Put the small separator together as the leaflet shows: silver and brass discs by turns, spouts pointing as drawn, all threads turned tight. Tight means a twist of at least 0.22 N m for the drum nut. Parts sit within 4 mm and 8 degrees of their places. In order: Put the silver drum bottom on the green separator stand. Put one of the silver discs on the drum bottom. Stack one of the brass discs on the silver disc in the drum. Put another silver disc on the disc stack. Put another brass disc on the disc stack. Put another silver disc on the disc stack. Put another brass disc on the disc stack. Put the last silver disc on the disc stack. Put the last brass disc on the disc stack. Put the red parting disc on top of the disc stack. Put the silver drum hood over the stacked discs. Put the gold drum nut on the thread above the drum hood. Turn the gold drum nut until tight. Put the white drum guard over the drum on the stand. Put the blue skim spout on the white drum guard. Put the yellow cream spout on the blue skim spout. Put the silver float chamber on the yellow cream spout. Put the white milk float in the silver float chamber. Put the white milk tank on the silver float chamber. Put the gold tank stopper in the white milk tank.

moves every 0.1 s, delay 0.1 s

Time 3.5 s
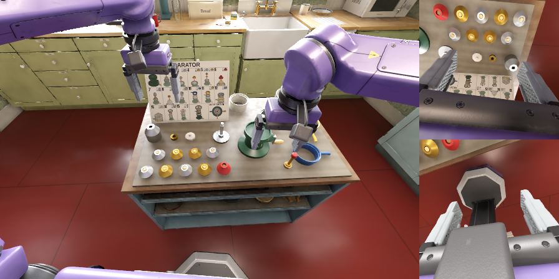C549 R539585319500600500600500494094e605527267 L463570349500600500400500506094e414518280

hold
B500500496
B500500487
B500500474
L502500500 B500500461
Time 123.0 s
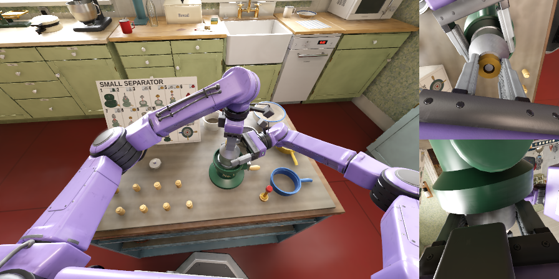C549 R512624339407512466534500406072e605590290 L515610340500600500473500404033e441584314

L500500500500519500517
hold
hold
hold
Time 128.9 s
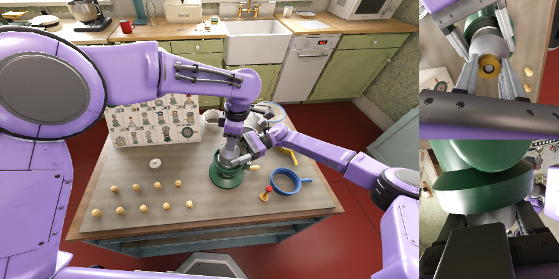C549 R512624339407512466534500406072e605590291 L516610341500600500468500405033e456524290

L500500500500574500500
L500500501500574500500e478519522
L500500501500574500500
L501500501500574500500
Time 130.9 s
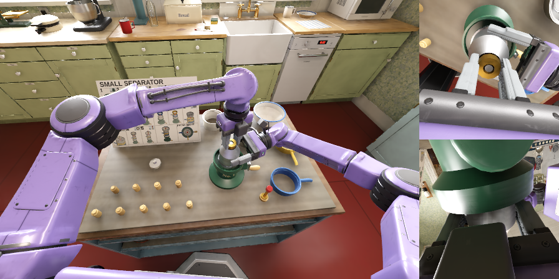C549 R512624339407512466535500406072e605590290 L515610341500600500594500534033e436561314

L501500498500575500500e504531504
L501500498500575500500
L500500498500574500500
Re500501500 L500500498500574500500e506528501
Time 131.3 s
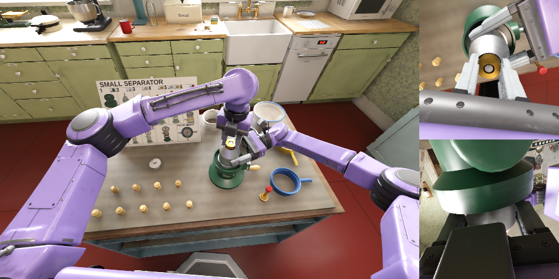C549 R512624339407512466534500406072e605590290 L515611341500600501590500456033e437570315

L500500499500574500500
L500500499500575500500e509529499
L500500499500575500500
L500500500500573500500e510527497
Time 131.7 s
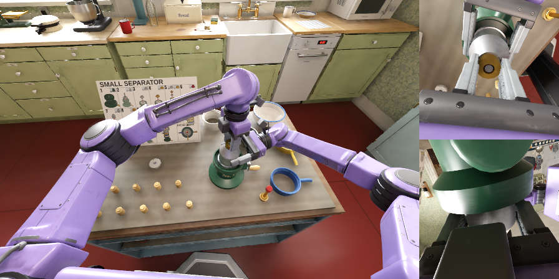C549 R512624339407512466534500406072e605590290 L515610341500600500530500405033e439578315

L500500500500564500500
L500500500500552500500
L500500500500534500500
L500500500500519500517
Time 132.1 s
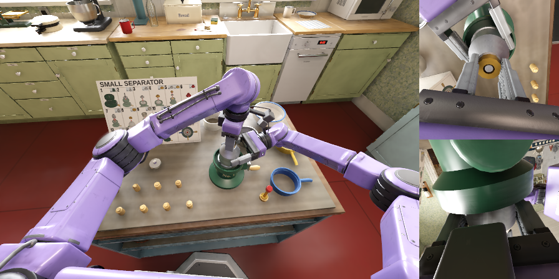C549 R512624339407512466534500406072e605590290 L516610340500600500459500409033e442586314

hold
hold
hold
hold
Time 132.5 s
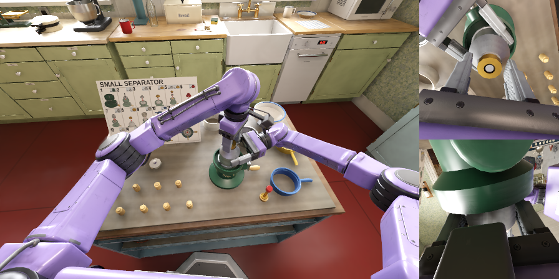C549 R512624339407512466534500406072e605590290 L515610341500600500445500417050e442587314

hold
L500500500500492500500
L500500500500483500500e499496501
L500500500500470500500
L500499500500459500500
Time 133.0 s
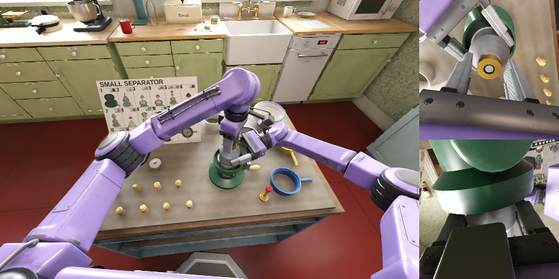C549 R512624339407512466534500406072e605590290 L516611340500600500453500412050e442586314

L500499500500447500500e492483502
L500499500500437500500
L500500500500432500500e493477502
L500500500500429500500
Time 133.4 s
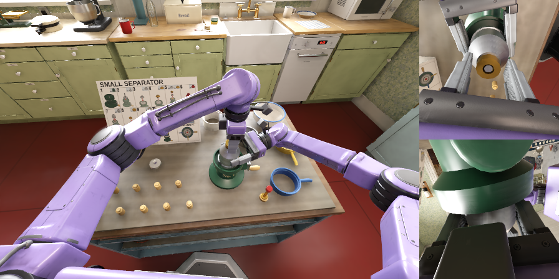C549 R512624339407512466534500406072e605590290 L516611340500600500509500400050e440582315

L500500501500428500500e491474500
L500499500500427500500
L500499500500427500500e495475499
L499499500500427500500
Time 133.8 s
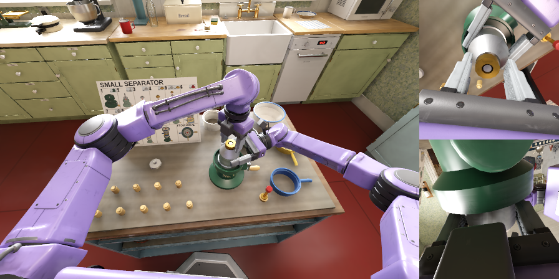C549 R512624339407512466534500406072e605590290 L516611340500600500577500436050e438573315

L499500500500427499500
L500500500500427500500e497474496
L500500500500427500500
L500499500500428500500e500475495
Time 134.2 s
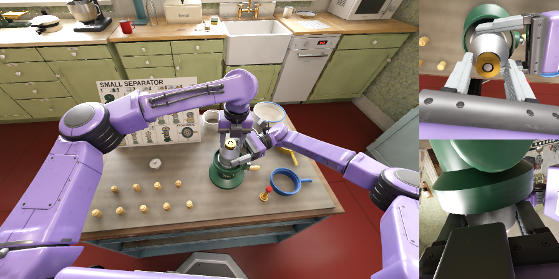C549 R512624339407512466534500406072e605590290 L516611341500600500600500510050e436564314

L500499500500428500500
L500499500500428500500e502474493
L500500500500427500500
L500500500500427500500e504475492
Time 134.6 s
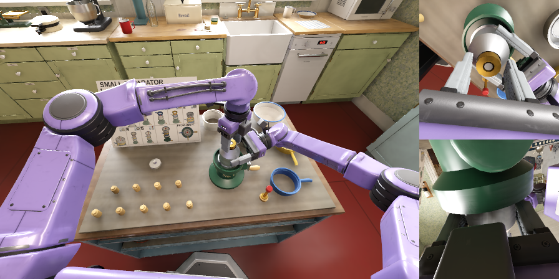C549 R512624339407512466534500406072e605590290 L516611340500600500563500577050e436556313

L500499500500427500500
L500499500500427500500e506475490
L500499500500427500500
L500500500500427500500e508476488
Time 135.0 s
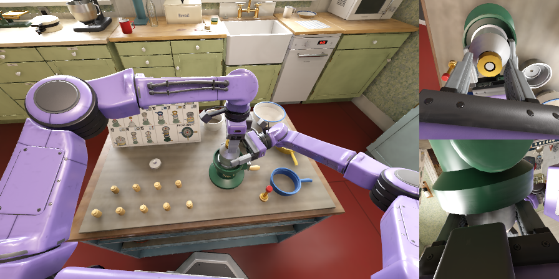C549 R512624339407512466534500406072e605590290 L516611340500600500489500599050e438548310

L500500501500428500500
L499500501500428500500
L499499500500428500500e512476485
L499499500500427500500
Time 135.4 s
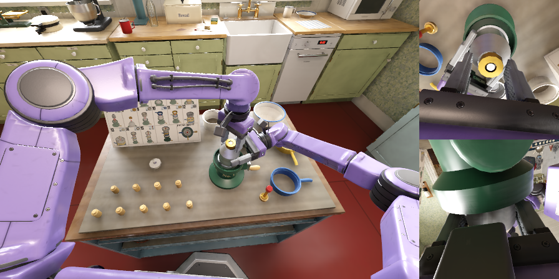C549 R512624339407512466534500406072e605590290 L516611341500600500422500562050e441539306

L500499500500427500500e514479484
L500500500500427500500
L500500500500427500500
L500499500500427500500e518481481
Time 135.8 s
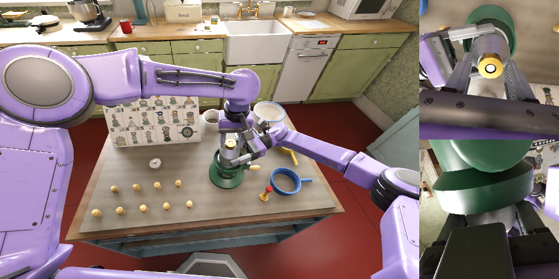C549 R512624339407512466534500406072e605590290 L516611340500600500401500487050e446532300

L499499501500427500500
L500499501500428500500
L500500500500428500500e522486479
L500500500501429500500
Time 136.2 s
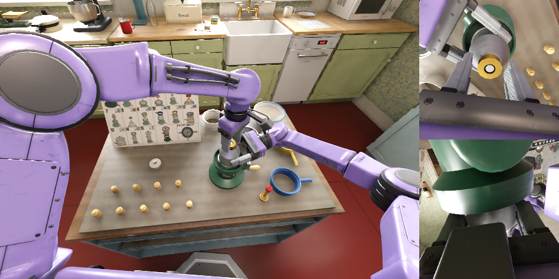C549 R512624339407512466534500406072e605590290 L516611341500600499439500420050e452527294

L500500500501437500500
L500499500500449500500e515493485
L500499500500467500500
hold
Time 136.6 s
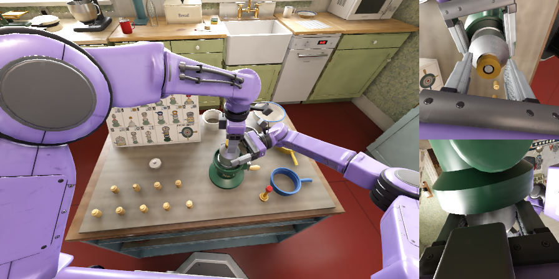C549 R512624339407512466534500406072e605590290 L516611341500600500501500400050e459523288

L499500500500493500500
L500500500500498500460
L500500500500499500460
L500500500500500500460
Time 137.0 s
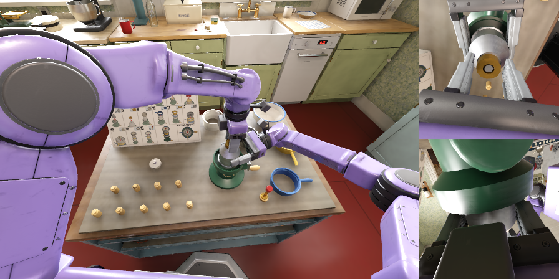C549 R512624339407512466534500406072e605590290 L516610341500600500512500401034e460523287

L500500500500500500490
L500500500500500500490
L500500500500500500490
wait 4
L500500500500516500500
L500500500500533500500
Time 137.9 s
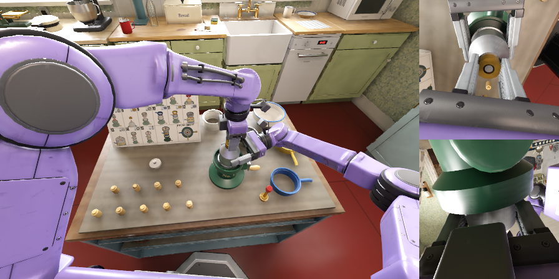C549 R512624339407512466534500406072e605590290 L516610341500600500511500401033e460523287

L500500500500551500500e482507516
L500500500500563500500
L500500500500570500500
L500500501500573500500e476515522
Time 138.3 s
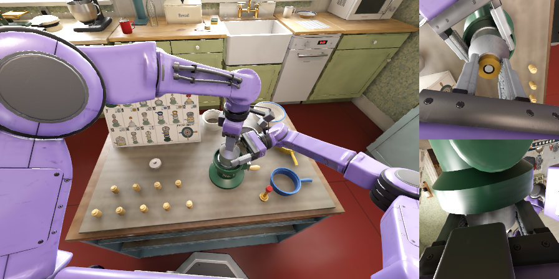C549 R512624339407512466534500406072e605590290 L516611340500600500459500409033e456524291

L500500501500574500500
L500500501500574500500
L500500501500574500500e479521521
L501500501500574499500
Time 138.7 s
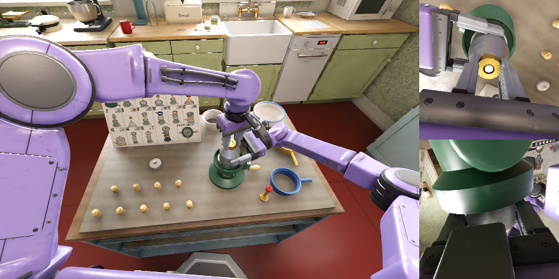C549 R513624340407512466534500406072e605590291 L516611340499600500406500467033e449529297

L501500501500574499500e481525521
L501500501500574499500
L501500501500574500500e485527518
L502500501500574500500
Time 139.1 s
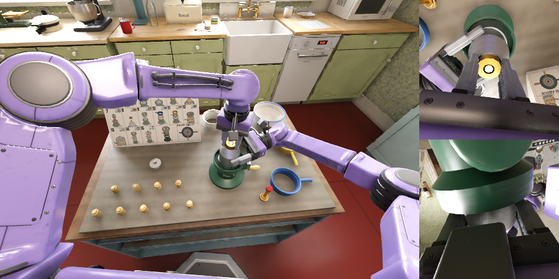C549 R513624339407512466534500406072e605590290 L515611340500600500411500545033e443536303

L502500501500574500500
L502500501499574499500e490527514
L502500501499574499500
L502500500500574499500e492529513
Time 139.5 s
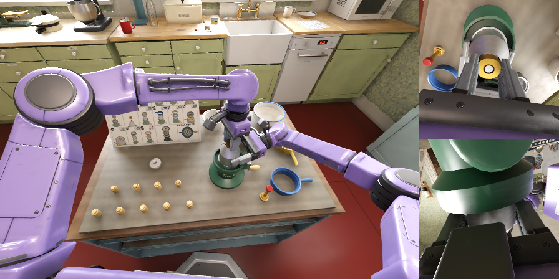C549 R513624339407511466535500406072e605590290 L515610341499600500471500596033e439543308

L502500500500575499500
L502500499500575499500e495531511
L502500499500575500500
L502500499500574500500e497529508
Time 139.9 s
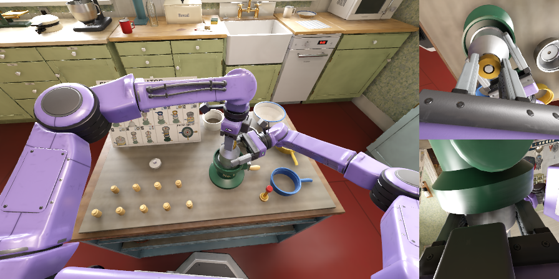C549 R513624339407512466535500406072e605590290 L515610341500600500549500587033e437552311

L502500499500574500500
L502500498499574500500e500529506
L502500498499575500500
L501500498500575500500e504530505
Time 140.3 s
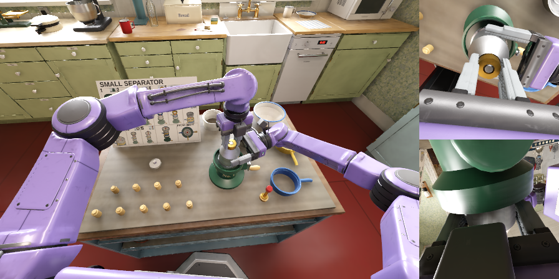C549 R512624339407512466535500406072e605590290 L515611341500600500597500525033e436561314

L501500498500575500500
L501500498500575500500e506529503
L501500498500575500500
L500500498500575500500e508529501
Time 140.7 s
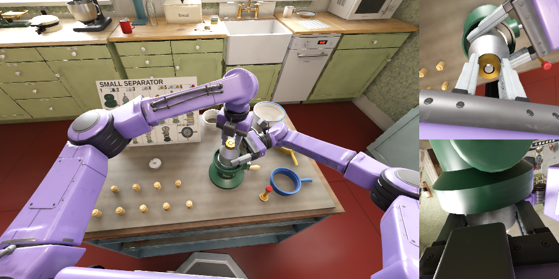C549 R512624339407512466534500406072e605590290 L515611341500600500585500447033e437570315

L500500499500574500500
L500500499500574500500e509528499
L500500499500574500500
L500500500500573500500e510527497
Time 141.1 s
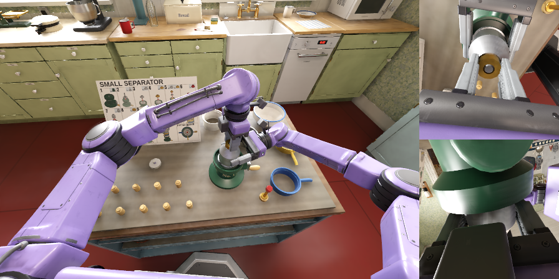C549 R512624339407512466534500406072e605590290 L516611341500600500520500402033e439578315

L500500500500565500500
L500500500500553500500
L500500500500534500500
L500500501500518500517
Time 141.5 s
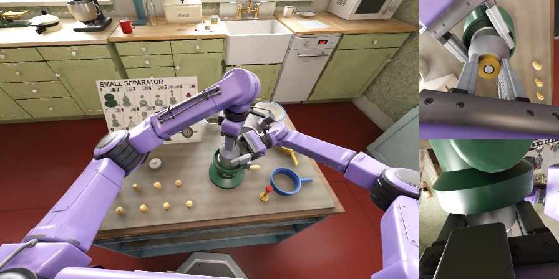C549 R512624339407512466534500406072e605590290 L516611340500600500454500411033e442586314

hold
hold
hold
L500500499
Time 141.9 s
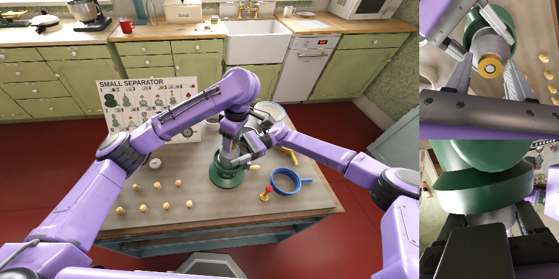C549 R512624339407512466534500406072e605590290 L516611341500600500445500417050e442587314

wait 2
L500500499500492500500
L500500499500484500500
L500500499500473500500e496493501
L500499500500464500500
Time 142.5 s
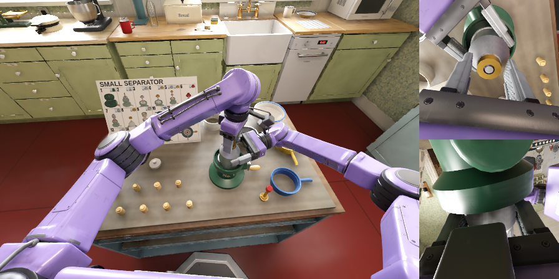C549 R512624339407512466534500406072e605590290 L516611340500600500453500412050e442586314

L500500500500455500500
L500500500500447500500e492483502
L500500500500443500500
L500499500500440500500
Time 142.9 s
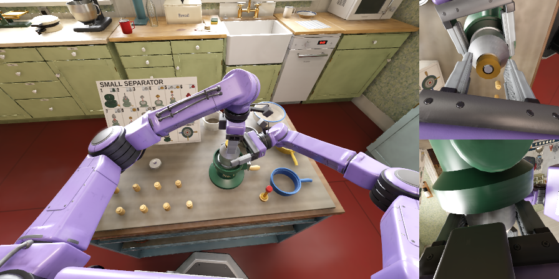C549 R512624339407512466534500406072e605590290 L516611340500600500500500400050e440582315

L499499500500439500500e493479501
L499499500500440500500
L500500500500447499500
L500500500500457500500
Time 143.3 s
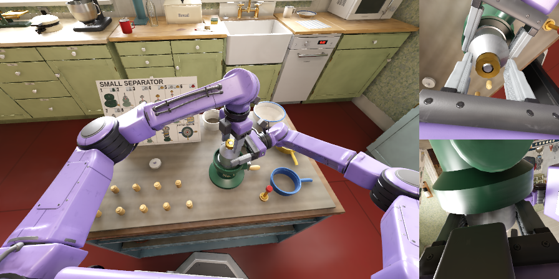C549 R512624339407512466534500406072e605590290 L516611340500600500561500421050e438575315

L500500500500472500500
hold
hold
L500499500500499500460
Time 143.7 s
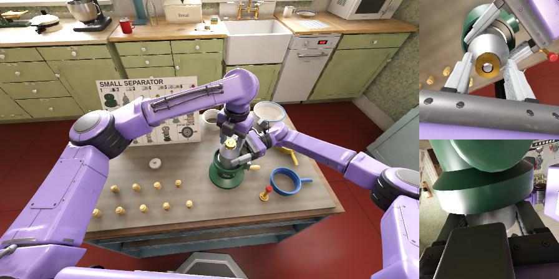C549 R512624339407512466534500406072e605590290 L516611340500600500582500443050e437570315

L500499500500500500460
L501500499500500499466
hold
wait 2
L501500499500513500500e501508500
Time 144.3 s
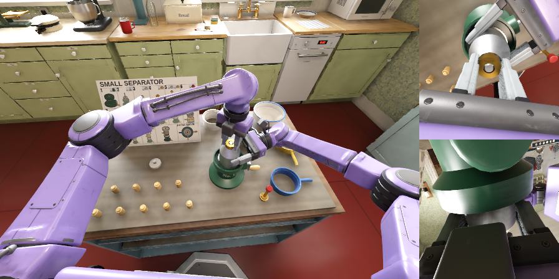C549 R513624339407512466534500406072e605590290 L515611341500600500583500444033e437570315

L501500499500526500500
L501500499500540500500
Re498501501 L501500499500549500500e505520500
L501500499500549500500
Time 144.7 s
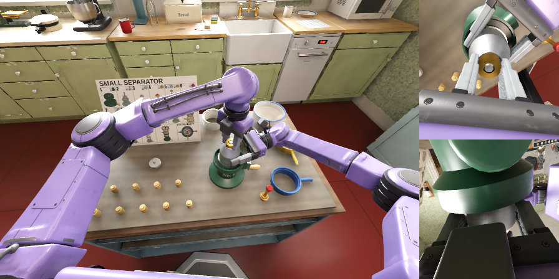C549 R512623340406512467533500406072e606590290 L515610341500600500567500426033e437572315

L501500499500543499500
L501500499500530499500
hold
hold
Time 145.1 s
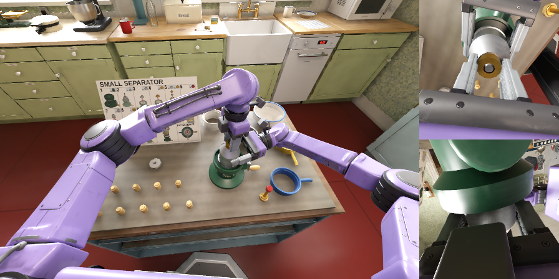C549 R512624339406512467533500406072e606591290 L515611341500600500532500405036e438578315

hold
hold
hold
R500500499500499500522 L500500499500501500515
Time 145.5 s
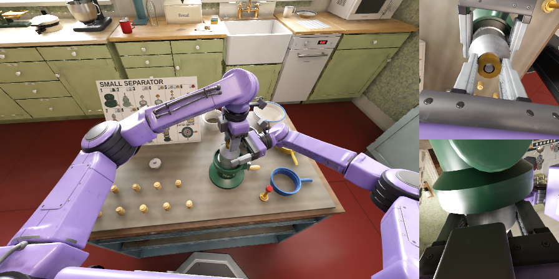C549 R513624339407512466534500406072e606591290 L515611341500600500528500404035e438578315

hold
hold
hold
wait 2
L500500500500480500500e501494501
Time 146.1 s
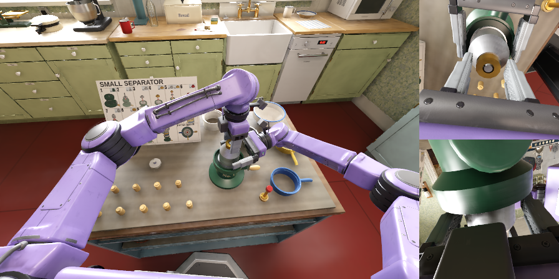C549 R513624339407512466535500406094e605591290 L515611340500600500527500404050e438578315

R500500500500500500460e500498500 L500500500499464500460
R500500500500500500460e500497500 L500500500500464500460
R500499500500500500460e500496500 L500499500500477500460
R499500500500500500490e499498501
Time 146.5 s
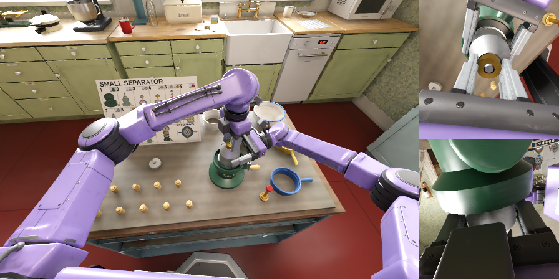C549 R513624339407512466535500406071e605590290 L515611341500600500551500414035e438576315

R499500500500501500490
R499500500500501500490
hold
hold
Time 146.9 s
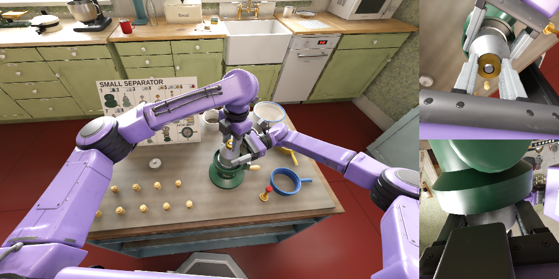C549 R512624339407512466534500406071e605590290 L515611341500600500559500419034e438575315

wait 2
L500499499500505500500
L500499499500510500500
L500499499500513500500
L500499499500515500500
R500500499500498500500
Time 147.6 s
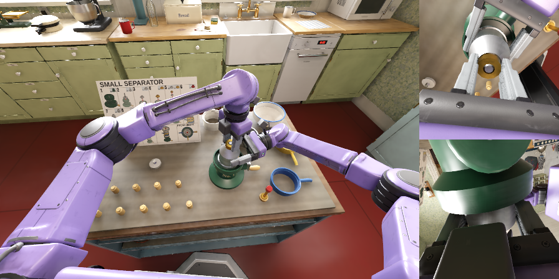C549 R512624339406512467533500406071e606590290 L515611341500600500554500416035e438575315

L501500499500508500500
hold
hold
hold
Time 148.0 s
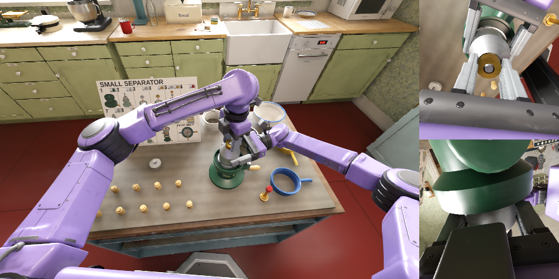C549 R513624339406512467533500406071e606590290 L516611341500600500547500412035e438576315

R500500500500498500523 L500500499500502500515
hold
hold
hold
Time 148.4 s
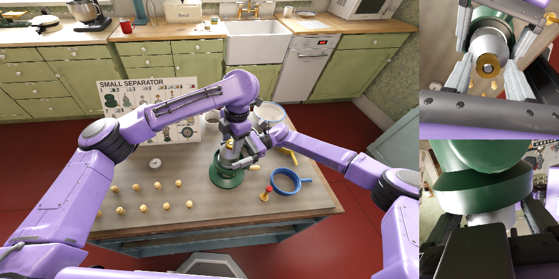C549 R513624339407512466534500406094e605590290 L516611340500600500546500411050e438576315

R499499499
hold
hold
hold
R516498506 L500485501500499499500e501493500
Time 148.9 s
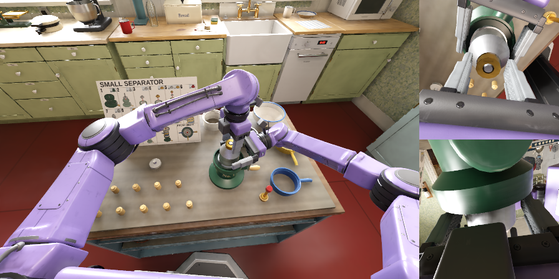C549 R512624339407512466535500406094e605590290 L515611340500600500545500411050e438576315

R531496511500500499500 L499471503501497498500e500486500
R545497514502499495500 L494463514503491494500
R549499513505498489500 L488467527506484490523
R548505508509496478500 L485486544510476486500
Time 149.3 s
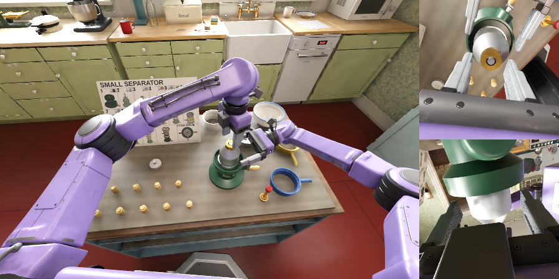C549 R522624342407515465535500406094e606589290 L515604343503600502550500413053e437574315

R545510503513494468460 L485506555513471483500
R544514497516492461460 L487523562516468482500e476537497
R546517494519491458460 L489532564519467483500e481541496
R547518492521491457500 L491536564521467485500e485541494
